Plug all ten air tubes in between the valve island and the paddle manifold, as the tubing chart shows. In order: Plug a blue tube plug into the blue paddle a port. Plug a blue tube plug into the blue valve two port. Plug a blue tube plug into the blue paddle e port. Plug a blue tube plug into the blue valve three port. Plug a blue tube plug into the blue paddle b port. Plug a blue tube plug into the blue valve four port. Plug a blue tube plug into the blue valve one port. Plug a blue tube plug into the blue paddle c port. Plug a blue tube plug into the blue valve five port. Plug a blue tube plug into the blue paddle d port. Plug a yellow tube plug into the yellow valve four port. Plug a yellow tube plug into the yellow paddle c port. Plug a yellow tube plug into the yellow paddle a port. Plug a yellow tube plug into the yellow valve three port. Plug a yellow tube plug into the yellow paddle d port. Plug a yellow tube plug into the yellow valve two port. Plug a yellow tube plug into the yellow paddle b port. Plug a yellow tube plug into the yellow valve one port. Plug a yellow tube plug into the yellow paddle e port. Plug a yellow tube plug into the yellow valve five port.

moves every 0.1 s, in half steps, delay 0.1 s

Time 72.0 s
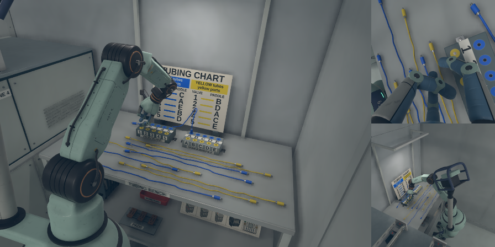C529 R449648517447584508583550524028t500528603i517509647m484509647e455552442

R473520607478556491500
R479524602486552491500
R486526592492540493500
R490526574497528495500
R492528552501516498500
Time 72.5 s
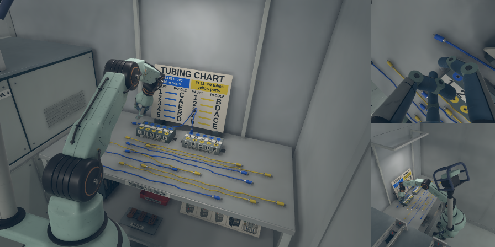C529 R442653545459590511586543474028t500528603i517509647m484509647e450570457

R492526531
R498516514504502501500
hold
hold
hold
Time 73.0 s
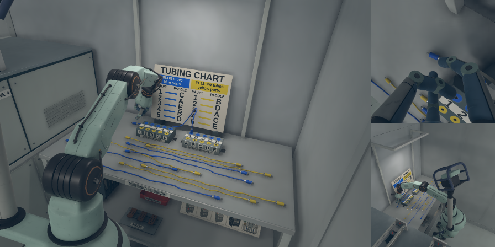C529 R440659553460590515585543468028t500528603i517509647m484509647e449579462

R496516499501496498500
R494530500501492498500
R491538501500492500500
R491540501500492500500
R492538500500494500500
